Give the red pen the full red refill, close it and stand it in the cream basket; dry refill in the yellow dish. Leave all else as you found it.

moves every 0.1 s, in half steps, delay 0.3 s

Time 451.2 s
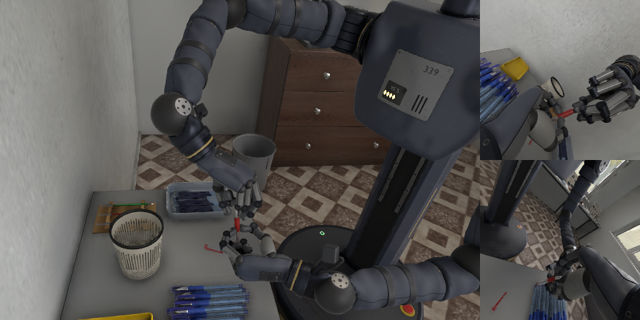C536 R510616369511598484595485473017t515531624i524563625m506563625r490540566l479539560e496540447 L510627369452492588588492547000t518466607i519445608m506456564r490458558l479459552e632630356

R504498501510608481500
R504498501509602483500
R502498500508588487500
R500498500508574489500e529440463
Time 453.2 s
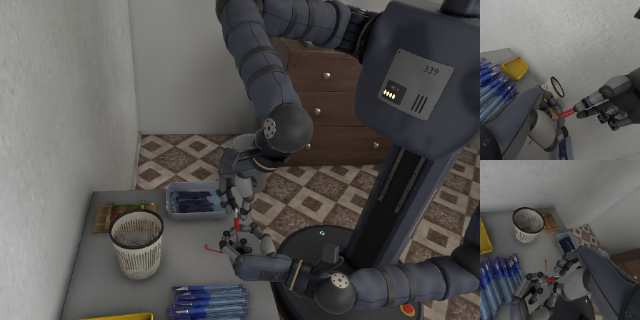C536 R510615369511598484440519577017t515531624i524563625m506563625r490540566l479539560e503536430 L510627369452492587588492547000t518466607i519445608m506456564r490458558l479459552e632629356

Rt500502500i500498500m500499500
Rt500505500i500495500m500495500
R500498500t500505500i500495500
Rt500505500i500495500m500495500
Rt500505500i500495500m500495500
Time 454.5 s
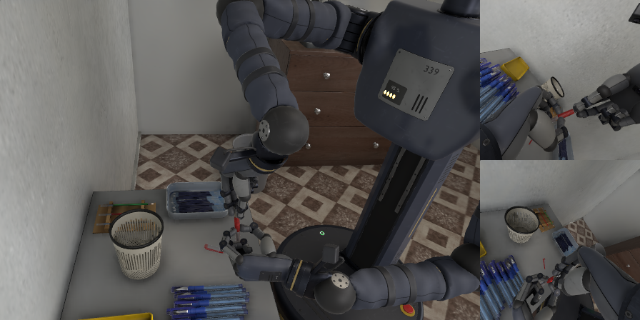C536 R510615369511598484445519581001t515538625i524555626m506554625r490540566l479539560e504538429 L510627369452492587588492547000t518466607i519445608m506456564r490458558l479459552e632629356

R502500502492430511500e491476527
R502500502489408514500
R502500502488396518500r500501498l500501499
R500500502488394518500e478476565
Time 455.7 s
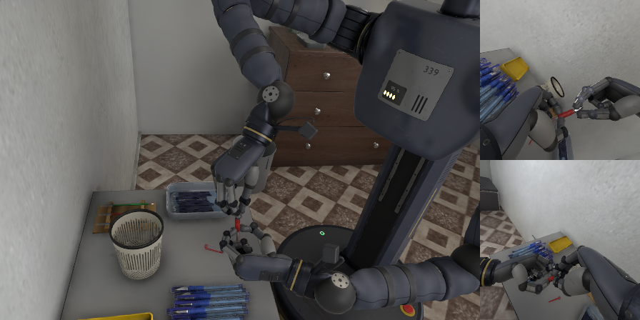C536 R511615369511598484428497430000t514539624i524554625m507553625r491541559l479541554e495530459 L510627369452492587588492547000t518466607i519445608m506456564r490458558l479459552e632630356

R498500500495462505500t502507498r499501499
R498500500495468505500
R496498499495468505500
R498498500495468505500e513474472
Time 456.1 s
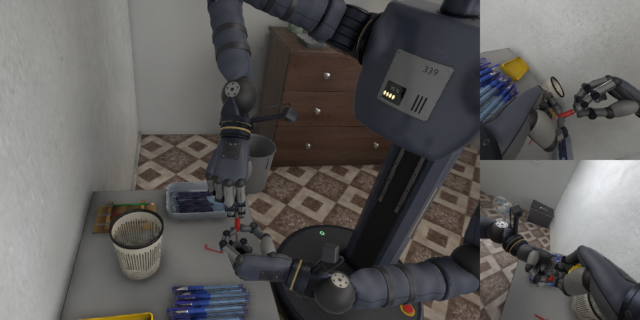C536 R511615369511598484483486402000t514539624i524554625m507553625r491541559l479541554e496525465 L510627369452492587588492547000t518466607i519445608m506456564r490458558l479459552e632630356

R498498498495460505500e506492479
R498500498492430511500e498514479
R500502500491404517500e488540477
R500500500490394519500e482564478
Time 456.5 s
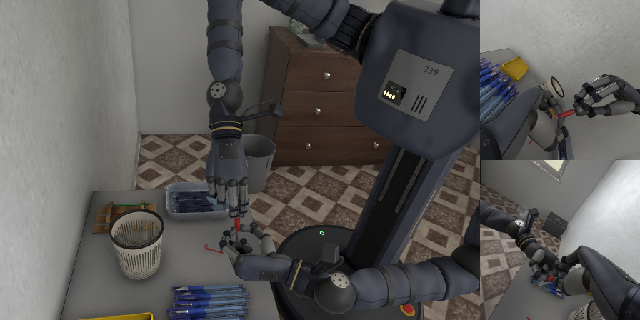C536 R510615369511598483509482402000t515540624i524554625m507553625r490542559l479541554e499519459 L510627369452492587588492547000t518466607i519445608m506456564r490458558l479459552e632630356

R500502502491394517500e482578474
R498502502489394516500e490580457
R498500502488392518500
R500500500488392518500
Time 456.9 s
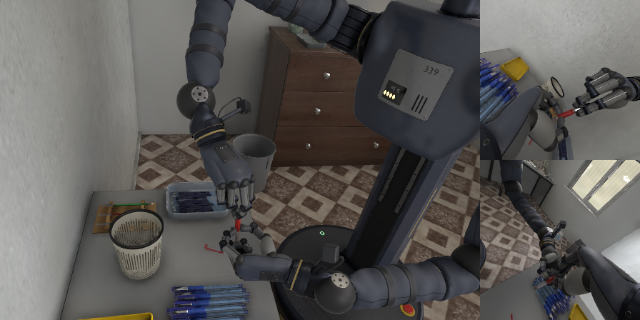C536 R510615369511598483568481429000t515540624i524554625m507553625r490542559l479541554e497526455 L510627369452492587588492547000t518466607i519445608m506456564r490458558l479459552e632630356

R503498496489400516500
R505498497492422511500
R502498498497448507500e515516464
R502500500499474504500
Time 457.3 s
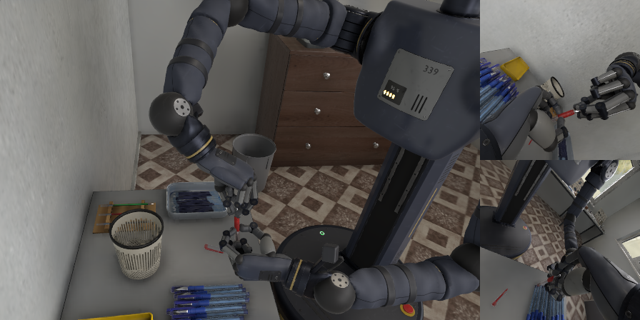C536 R509615369510598484599490501000t515540624i524554625m507553625r490542559l479541554e497538442 L510627369452492587588492547000t518466607i519445608m506456564r490458558l479459552e632629356

R502500500500492502500
hold
hold
hold
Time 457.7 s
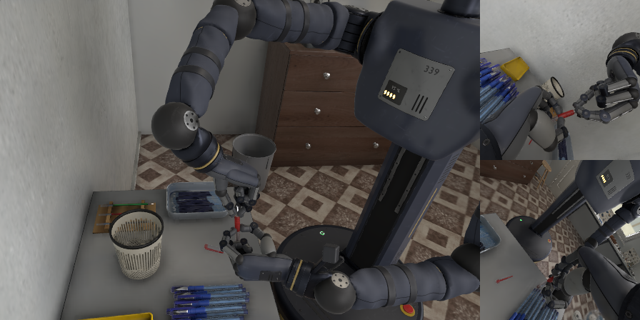C536 R510615369511598484591496542000t515540624i524554625m507553625r490542559l479541554e501542433 L510627369452492587588492547000t518466607i519445608m506456564r490458558l479459552e632629356

Rt502506499
Rt501503500i499498500m500499500
Rt500499500i500501500m500501500
R500500500t500498500i500502500m500502500
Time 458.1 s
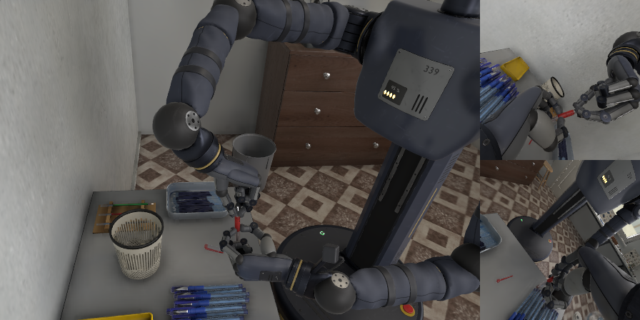C536 R510615369511598484590497543000t515540624i524554625m507553625r490542559l479541554e501541433 L510627369452492587588492547000t518466607i519445608m506456564r490458558l479459552e632629356

Rt500497499i500503499m500503499
Rt500496500i500504500m500504500
Rt500494500i500507500m500508501r500500502l500500502
Rm500506501r500498503l500499504
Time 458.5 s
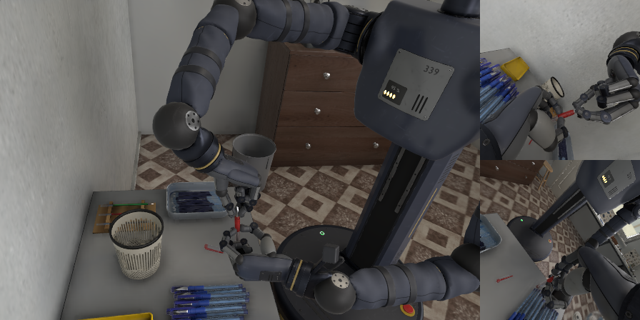C536 R510615369511598484590497542002t515538625i524556626m507555625r490542559l479541554e501541433 L510627369452492587588492547000t518466607i519445608m506456564r490458558l479459552e632629356

Rr500498504
Rr500498503l501499503
Ri499500500r500500502l500500502
R500500500501518496500t500499500r500500502
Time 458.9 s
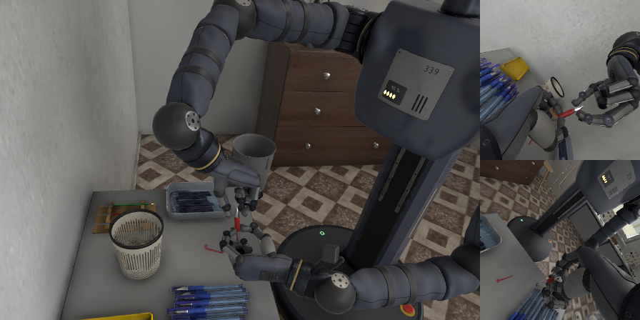C536 R510615369511598484590497542015t515532625i524563625m507562625r490540561l478540557e501541433 L510627369452492587588492547000t518466607i519445608m506456564r490458558l479459552e632629356

R500500500503542493500l500500501
R500500502508570489500r500500502
R500500502511592486500r500501501
R500498502511604484500
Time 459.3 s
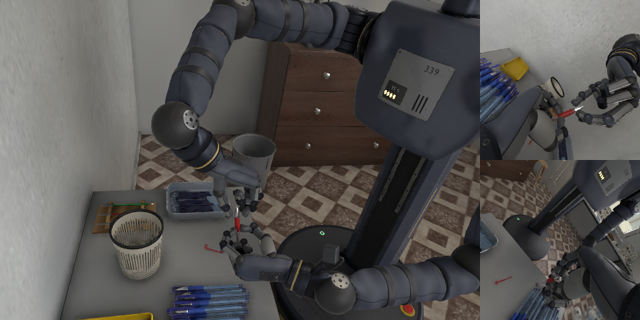C536 R510615369511598484594495533016t515531625i523563626m507562625r490540564l478540559e500542434 L510627369452492587588492547000t518466607i519445608m506456564r490458558l479459552e632629356

R500498502510608481500e481476592
R502498502510608481500
R502498502512608482500
R502498502512608482500
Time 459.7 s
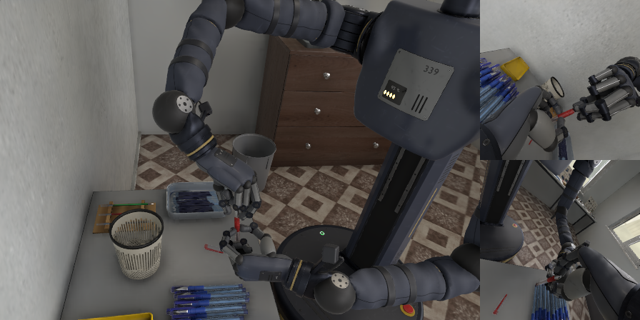C536 R510615369510598485592485465017t515531625i523563626m507562625r490540566l478539559e495540449 L510627369452492588588492547000t518466607i519445608m506456564r490458558l479459552e632629356

R504500501511608484500
R502500500509592485500
R500498500506572489500
R500498500506560491500e524452468 Lt500496498
